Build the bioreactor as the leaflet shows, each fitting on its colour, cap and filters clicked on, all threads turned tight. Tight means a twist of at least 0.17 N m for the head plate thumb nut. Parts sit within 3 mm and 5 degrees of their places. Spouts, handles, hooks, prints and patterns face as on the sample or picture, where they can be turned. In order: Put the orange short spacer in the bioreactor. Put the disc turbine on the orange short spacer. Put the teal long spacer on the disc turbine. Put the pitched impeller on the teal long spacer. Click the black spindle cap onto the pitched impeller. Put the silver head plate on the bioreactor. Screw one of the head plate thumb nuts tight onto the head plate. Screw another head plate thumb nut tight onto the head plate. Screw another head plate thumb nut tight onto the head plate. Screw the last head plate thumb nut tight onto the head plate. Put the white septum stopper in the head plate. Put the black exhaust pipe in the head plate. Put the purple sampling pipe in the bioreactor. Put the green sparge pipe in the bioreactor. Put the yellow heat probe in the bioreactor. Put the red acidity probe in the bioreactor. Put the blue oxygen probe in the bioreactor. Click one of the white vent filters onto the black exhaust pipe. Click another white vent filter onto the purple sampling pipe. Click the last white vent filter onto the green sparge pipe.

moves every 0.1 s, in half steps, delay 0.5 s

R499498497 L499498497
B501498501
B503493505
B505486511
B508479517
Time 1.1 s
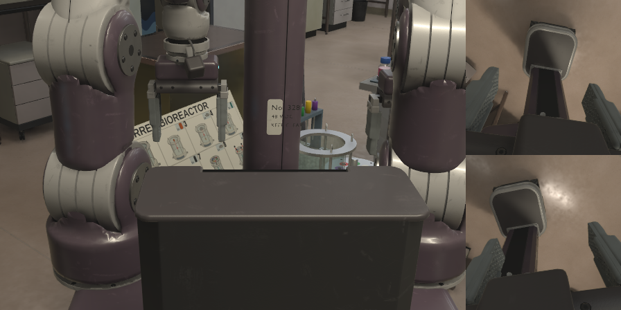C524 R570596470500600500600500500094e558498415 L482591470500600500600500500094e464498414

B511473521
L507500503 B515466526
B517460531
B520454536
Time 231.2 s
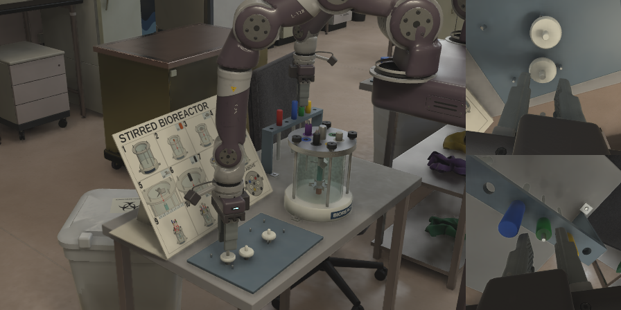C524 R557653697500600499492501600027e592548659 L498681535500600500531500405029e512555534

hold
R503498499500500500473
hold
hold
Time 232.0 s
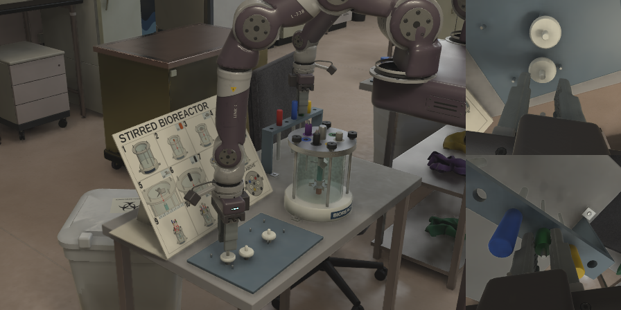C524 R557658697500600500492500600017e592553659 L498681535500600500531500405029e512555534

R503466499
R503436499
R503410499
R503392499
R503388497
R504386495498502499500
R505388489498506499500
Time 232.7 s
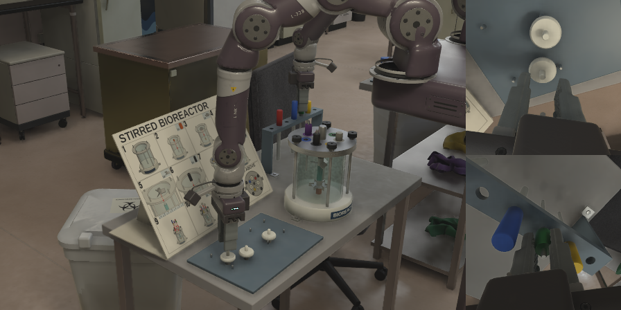C524 R557655697500600500492500600017e592550659 L498681535500600500531500405029e512555534

R509398465498512499500
R513412438498520499500
R517432413498526499500
R518450398498532499500
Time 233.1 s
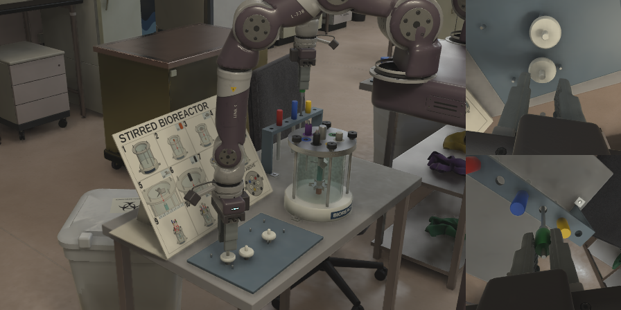C524 R557635697500600501492499600017e594532657 L498681535500600500531500405029e512555534

R519464390498534499500
R519474390498536499500
R520482388498538499500
R520486388498540499500
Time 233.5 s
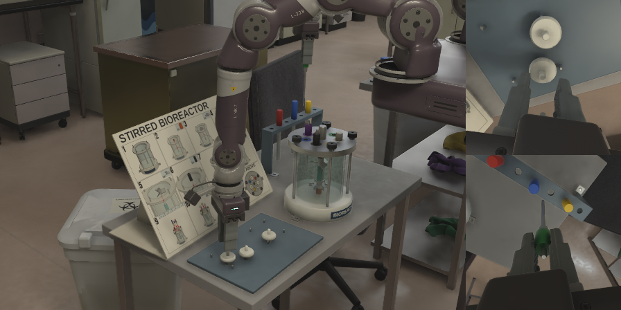C524 R558614690499600500500500600017e598514650 L498681535500600500531500405029e512555534

R520490388498540499500
R521494386496538498500
R521496386496534500500
R520498388497532501500
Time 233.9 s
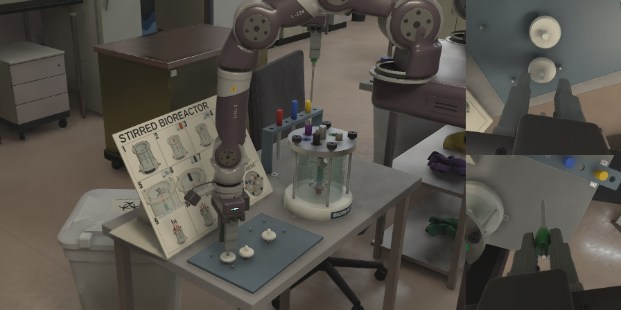C524 R561606669499600501524499597017e601500637 L498681534500600500531500405029e512555534

R520502393497528501500
R519508401498524499500
R515516423498516499500
R511522446498508499500
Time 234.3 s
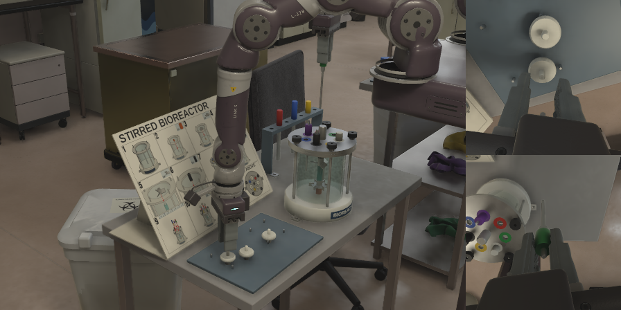C524 R564604646500600501550499587017e604493624 L498681534500600500531500405029e512555534

R506518472497504501500
R504512491
hold
hold
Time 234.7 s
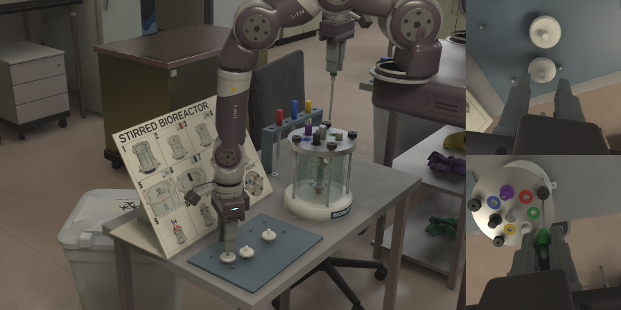C524 R567605624500600501566499575017e606490613 L498681534500600500531500405029e512555534

R503498499
hold
hold
hold
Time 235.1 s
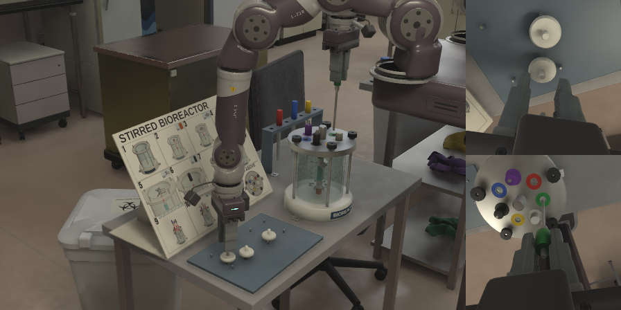C524 R568608616500600500569500572017e604491610 L498681535500600500531500405029e512555534

R504506500
R504514500
R503518499
R503520499
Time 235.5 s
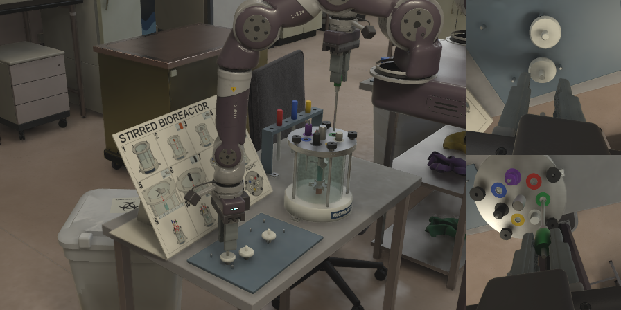C524 R568609616500600500569500572017e604491610 L498681534500600500531500405029e512555534

R502530501
R504544502
R504556502
R503562499
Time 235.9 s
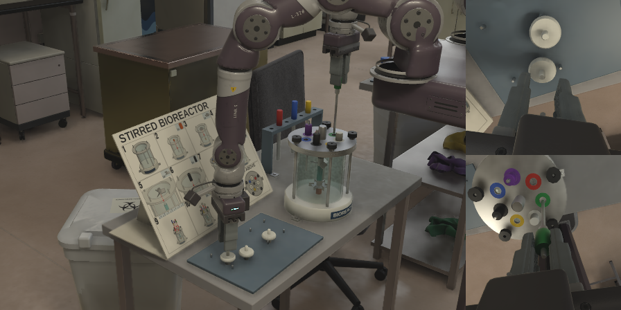C524 R568611616500600500569500572017e603492610 L498681535500600500531500405029e512555534

R503566499
R503566499
R504560500
R504552500
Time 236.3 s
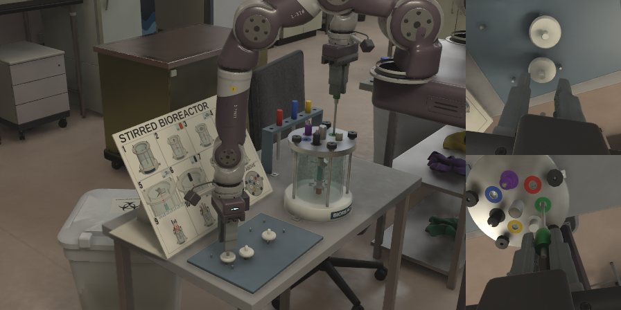C524 R568619616500600500569500572017e598496611 L498681534500600500531500405029e512555534

R504542502
R504534500
R506528501
R507530499
